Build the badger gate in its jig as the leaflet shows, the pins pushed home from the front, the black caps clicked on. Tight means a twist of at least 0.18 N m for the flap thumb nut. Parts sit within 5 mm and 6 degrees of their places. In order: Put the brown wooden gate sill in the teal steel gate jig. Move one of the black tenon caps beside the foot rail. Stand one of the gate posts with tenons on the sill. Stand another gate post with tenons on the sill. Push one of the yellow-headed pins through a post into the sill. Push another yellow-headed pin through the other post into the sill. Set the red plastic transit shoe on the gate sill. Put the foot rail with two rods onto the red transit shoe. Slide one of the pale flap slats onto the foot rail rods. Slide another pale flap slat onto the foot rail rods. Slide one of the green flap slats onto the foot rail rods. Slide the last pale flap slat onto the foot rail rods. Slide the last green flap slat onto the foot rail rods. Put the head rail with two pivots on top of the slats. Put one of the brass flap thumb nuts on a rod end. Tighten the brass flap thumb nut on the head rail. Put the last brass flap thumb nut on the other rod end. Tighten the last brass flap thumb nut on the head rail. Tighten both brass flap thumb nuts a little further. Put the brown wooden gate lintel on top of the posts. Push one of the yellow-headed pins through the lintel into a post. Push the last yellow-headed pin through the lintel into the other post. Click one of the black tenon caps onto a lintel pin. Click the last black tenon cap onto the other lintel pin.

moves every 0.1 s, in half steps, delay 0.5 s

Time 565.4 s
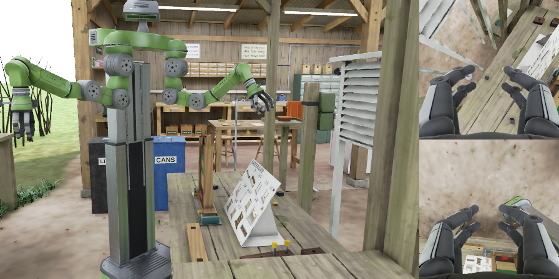C510 R321553575501600500470501595034t519475647i518525647m482524646r482475647e361512636 L576537700550582473427523436050t518533647i518467646m482467646r482533646e484530739

hold
hold
hold
R500500502 L500502502
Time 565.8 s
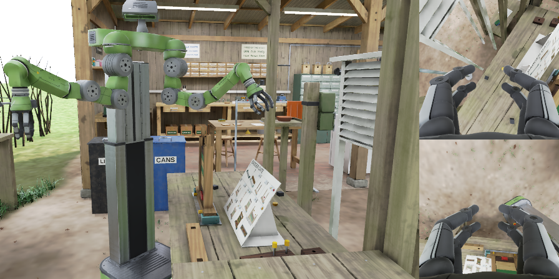C510 R321553574501600500470500595034t519475647i518525647m482524646r482475647e361512636 L575537700550582473427523436050t518533647i518467646m482467646r482533646e484530739

R502506502e500508500 L502508502e500508500
R502514502e500516500 L502516504e500516500
R500520504e500522500 L500522504e500524500
R500526504e500528500 L498526504e500530500
